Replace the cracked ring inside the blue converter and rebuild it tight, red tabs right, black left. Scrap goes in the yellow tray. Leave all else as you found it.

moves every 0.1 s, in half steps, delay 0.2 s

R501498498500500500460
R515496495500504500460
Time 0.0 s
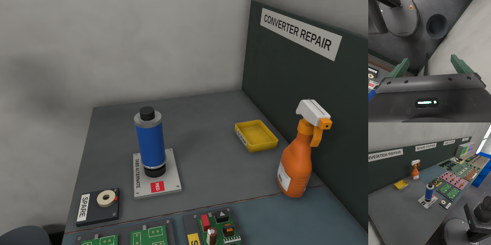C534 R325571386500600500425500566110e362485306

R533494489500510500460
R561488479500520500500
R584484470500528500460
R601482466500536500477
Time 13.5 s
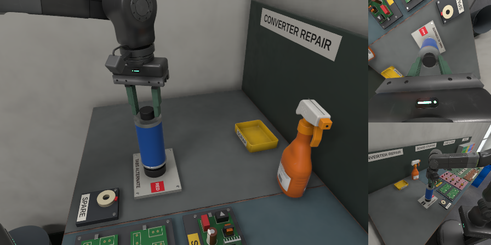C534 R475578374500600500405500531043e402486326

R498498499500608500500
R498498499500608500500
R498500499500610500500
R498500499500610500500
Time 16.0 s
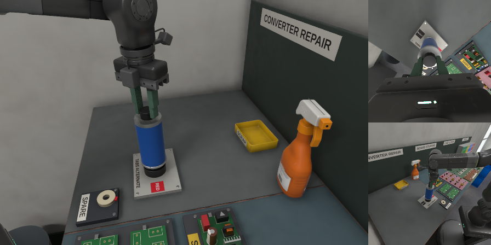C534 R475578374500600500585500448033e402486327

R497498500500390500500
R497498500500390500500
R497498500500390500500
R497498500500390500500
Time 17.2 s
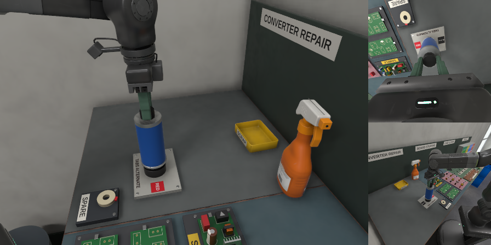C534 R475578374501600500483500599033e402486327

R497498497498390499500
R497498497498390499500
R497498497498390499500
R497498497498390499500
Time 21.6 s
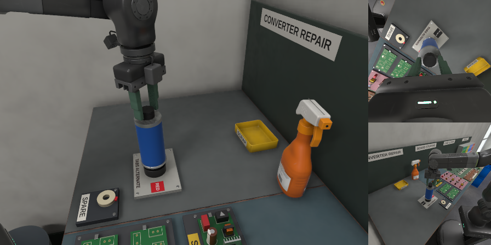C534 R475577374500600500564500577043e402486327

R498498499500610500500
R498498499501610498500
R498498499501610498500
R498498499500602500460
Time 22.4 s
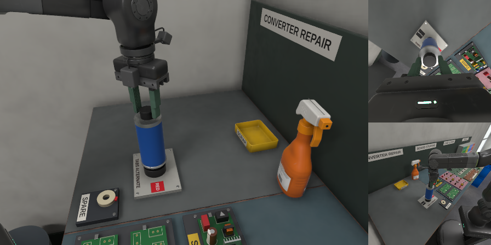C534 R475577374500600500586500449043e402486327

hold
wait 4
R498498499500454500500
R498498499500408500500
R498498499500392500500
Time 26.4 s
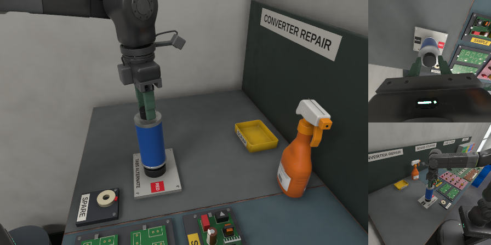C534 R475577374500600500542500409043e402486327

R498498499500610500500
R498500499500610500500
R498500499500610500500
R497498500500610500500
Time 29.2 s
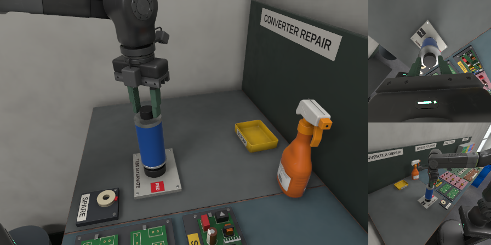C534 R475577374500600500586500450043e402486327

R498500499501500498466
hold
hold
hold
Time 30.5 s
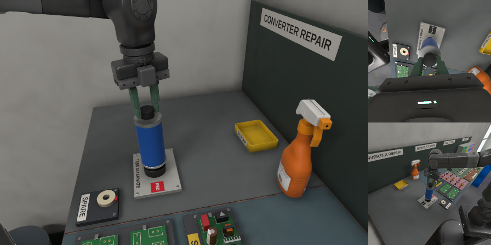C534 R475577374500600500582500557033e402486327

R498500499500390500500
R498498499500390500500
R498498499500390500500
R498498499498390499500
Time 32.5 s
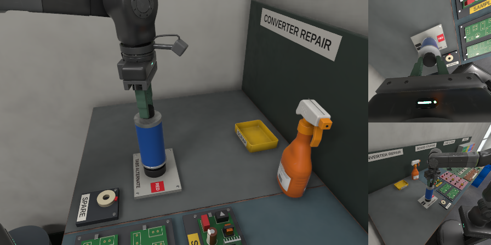C534 R475576374499600500500500400033e402486326

R497498500500476500500
hold
R498498499
R498496499500502500500
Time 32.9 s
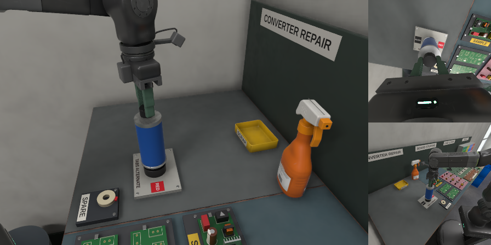C534 R475576374500600500548500412033e402486326

R498480499500510500500
R506466500500520500500
R531468503500538500500
R559486511500556500500
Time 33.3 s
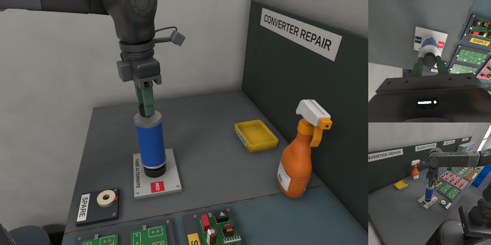C534 R475573374500600500543500410033e401486326

R576520516500566500500
R582548515500572500500
R578566514500578500500
R569574512498580499500
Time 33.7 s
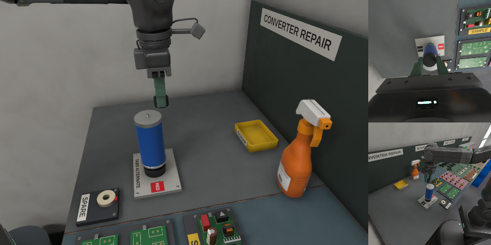C534 R486572376500600500509500400033e409489331

R553584509500580497500
R537592506501580498500
R519598503501576498500
R509600502500572500500
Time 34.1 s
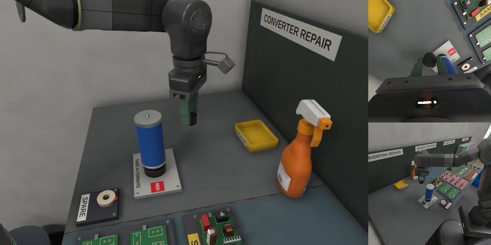C534 R501588379500600500452500412033e424497340

R502598501500568500500
R498592499500558500500
R497570497500536497500
R498546499500516497500
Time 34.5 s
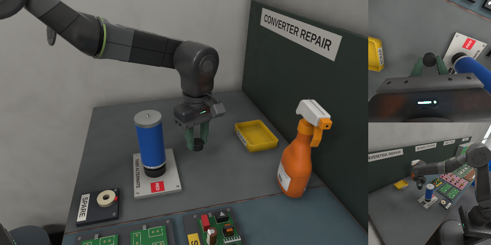C534 R505613380499600500411500455033e434506347

R496522499500506500500
hold
hold
hold
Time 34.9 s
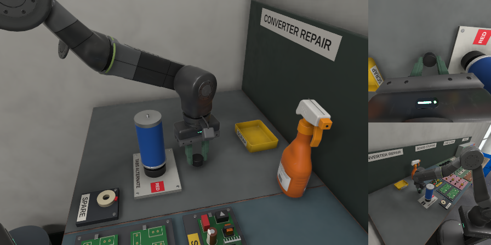C534 R504622380500600500406500466033e436508348

hold
R500504500
R499512502
R497516500
R497512500
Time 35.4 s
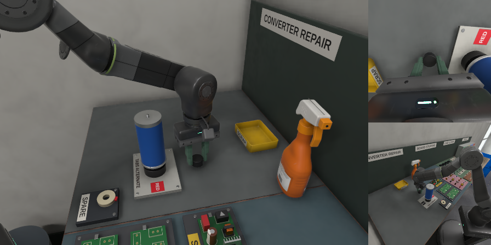C534 R504622380500600500406500466033e436508348

R498506499
hold
hold
R498500499500500500513
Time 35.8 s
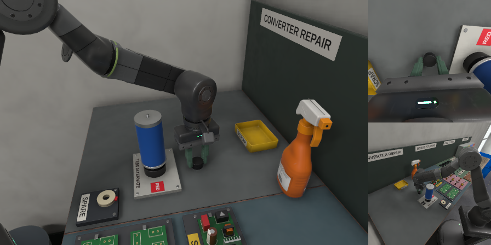C534 R504625380500600500406500466033e437509349

hold
hold
hold
hold
R497496500
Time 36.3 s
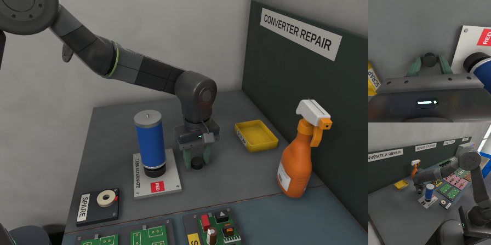C534 R504625380500600500406500466046e437510349

hold
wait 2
R498478499
R498454499500504500539
R498428499500524500500
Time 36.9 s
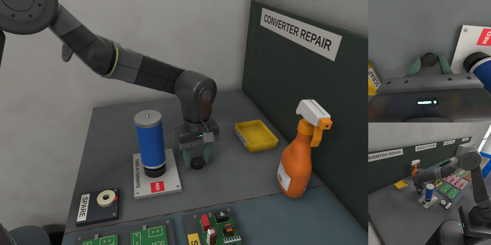C534 R504624380500600500406500466046e437509349

R496410499500548500500
R496394499500566500500
R493390499500578500500
R480392496500584500500
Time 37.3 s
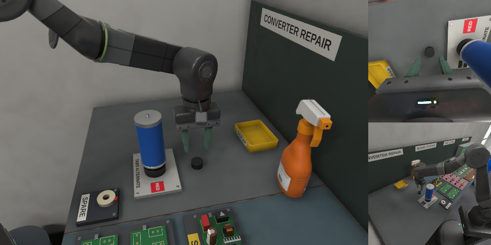C534 R504608380500600500400500490046e432504345

R464396493500586500500
R444406488500588500500
R428418485500588500500
R415430482500586500500
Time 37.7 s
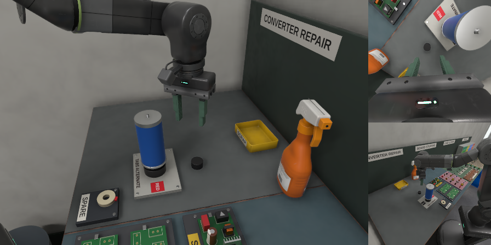C534 R497583378501600500418500558074e419494337

R408446481502582501500
R418486482502572501500
R437526488499560502500
R466554494499536502500
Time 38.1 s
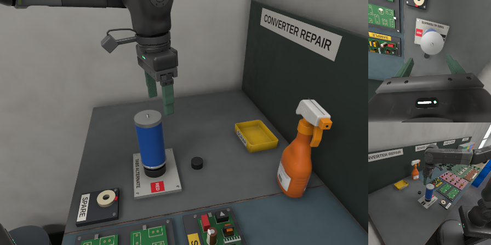C534 R481572375501600501460500592085e406488329

R489562498
R498558499502502501500
R498544499
R498524499500500500500
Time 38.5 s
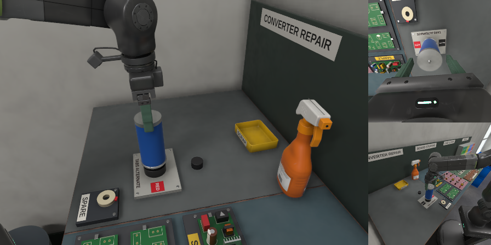C534 R475583374500600500481500598085e403487328

hold
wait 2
R498498499500500500471
hold
hold
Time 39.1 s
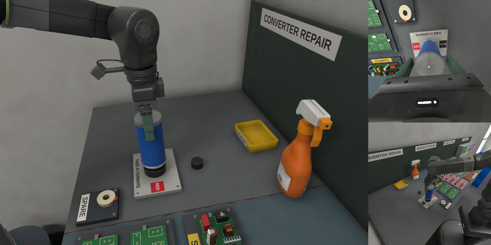C534 R475588374500600500481500598085e405488329

hold
hold
hold
hold
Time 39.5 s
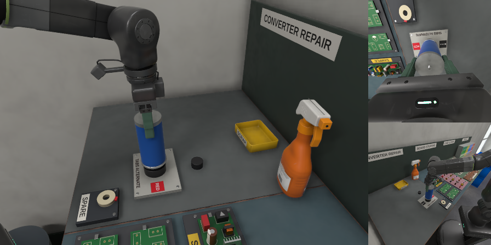C534 R475588374500600500481500598065e405488329

hold
R498480499
R498460499
R498442499
R498436499
R498434499
R498434499
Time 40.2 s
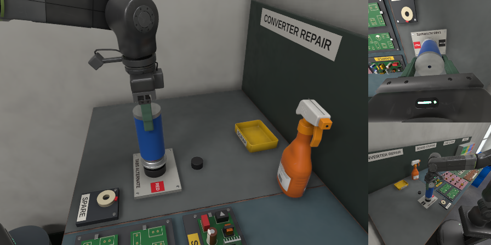C534 R475581374500600500481500598065e403487328

R497434497
R497434497
R498434499
R500436500
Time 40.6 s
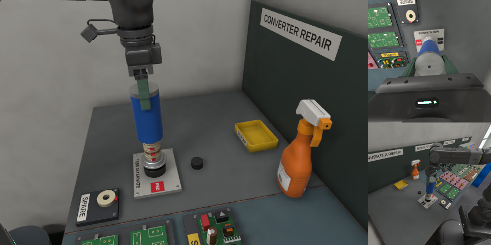C534 R475565374500600500481500598065e399485324

R500434500
R502436504
R520456525
R541484551
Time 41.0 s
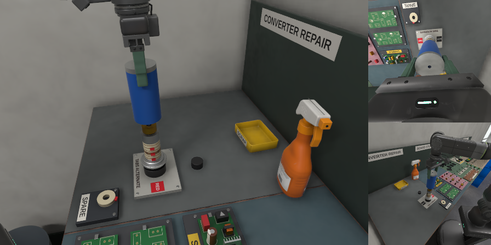C534 R475553374500600500481500598065e398485323

R553524567
R556550570
R555562568
R553566567
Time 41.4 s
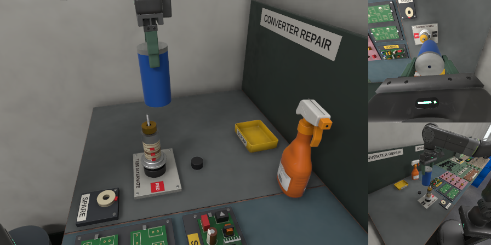C534 R482549383500600500481500598065e406488331

R548574560
R541582551
R528592538
R519600524
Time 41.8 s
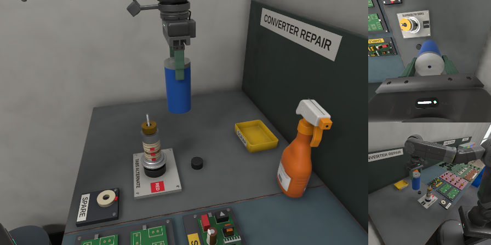C534 R494564398500600500481500598065e419497345

R508604512
R500598503
R497576497
R497550497
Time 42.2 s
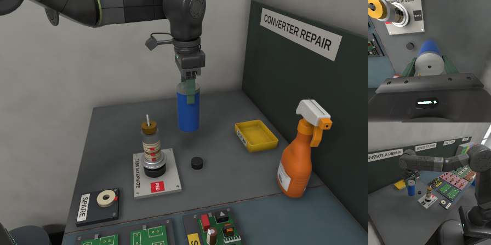C534 R499586404500600500481500598065e426504352

R497524497
hold
R498496499
hold
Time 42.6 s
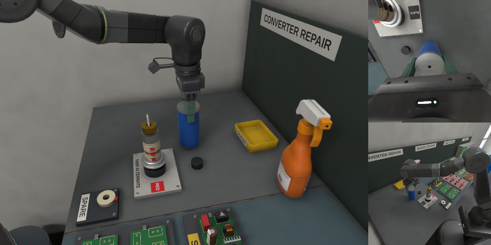C534 R499599404500600500481500598065e428507355

hold
hold
R498502499
R498508499
R498512499
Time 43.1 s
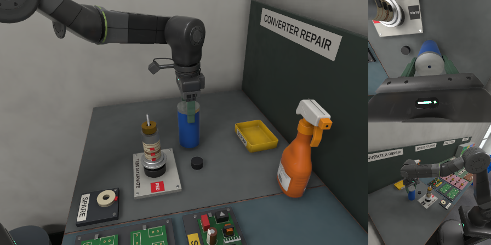C534 R499599404500600500481500598065e428507355

R498510499
R497504497
hold
hold
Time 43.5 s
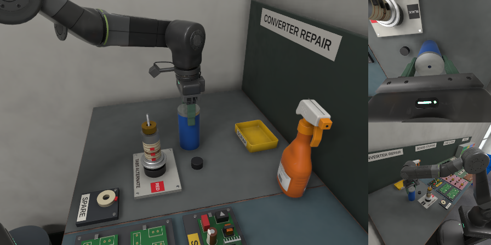C534 R499601404500600500481500598065e429507355

hold
R498498499500500500512
hold
hold
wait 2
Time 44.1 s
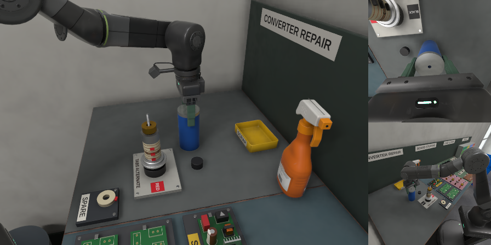C534 R499602404500600500481500598071e429507355

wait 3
R498480499
R498460499500502500475
R498440499501508498500
R495432496500520500500
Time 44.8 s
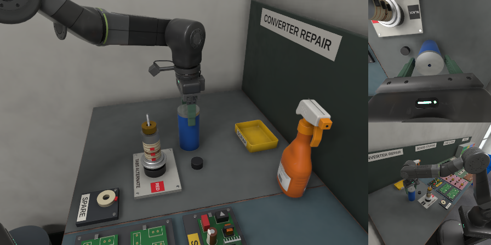C534 R499598404500600500482500598077e428506354

R486426485500550500500
R478426473500580500500
R467438458500596500500
R459456449500600500500
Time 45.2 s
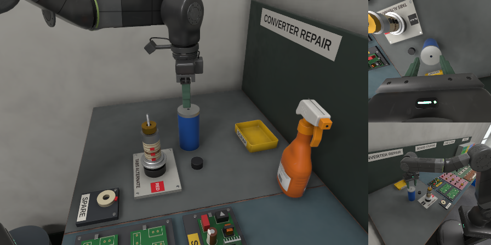C534 R498584402500600500508500600052e425503351

R453468444500600500500
R452472445500600500500
R452472445500600500500
R453474444500602500500
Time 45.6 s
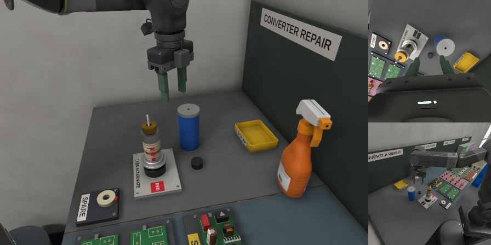C534 R489575391500600500574500568052e416495342

R452478440500602500500
R452488440500598500500
R463520454502586501500
R477552472502570501500
